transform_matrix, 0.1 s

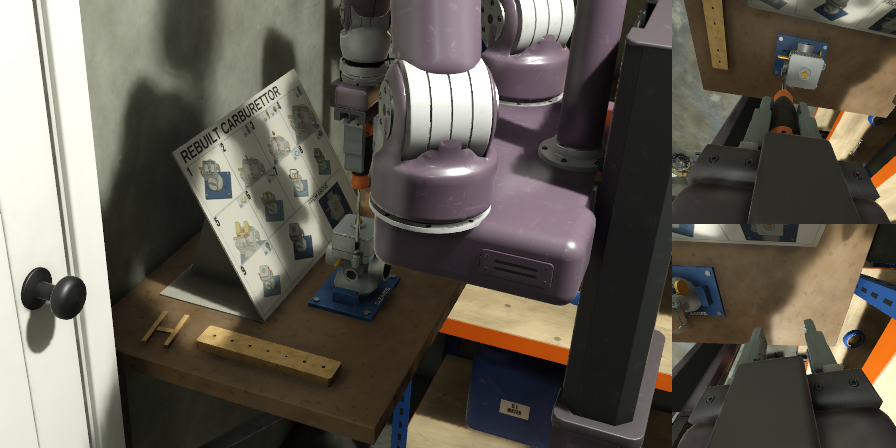R 287 -397 172, -1 1 -100, 22 -97 -1, 50. L 270 -141 266, 0 1 -100, -1 -100 -1, 32. Base. Camera -191 1050 852, 34 -81 -48, -92 -40 3
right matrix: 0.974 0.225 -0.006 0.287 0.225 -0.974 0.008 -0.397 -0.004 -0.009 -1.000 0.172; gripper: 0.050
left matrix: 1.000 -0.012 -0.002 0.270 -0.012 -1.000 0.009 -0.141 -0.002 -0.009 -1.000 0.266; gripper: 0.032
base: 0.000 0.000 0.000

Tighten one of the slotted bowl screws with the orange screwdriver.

left matrix: 0.866 -0.501 0.003 0.269 -0.501 -0.865 0.010 -0.141 -0.003 -0.010 -1.000 0.265; gripper: 0.023
